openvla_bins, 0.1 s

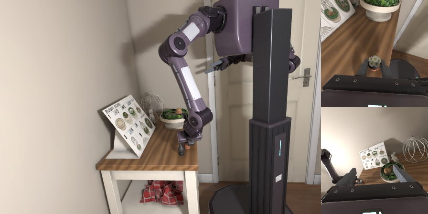R 340 -265 1192, -91 39 -14, -7 18 98, 110. L 139 182 907, 1 46 89, 99 -13 5, 35. Base. Camera 448, -12 -96 -24

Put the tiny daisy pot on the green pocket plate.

128 128 128 128 128 128 255 127 116 133 128 130 128 1 128 128 128
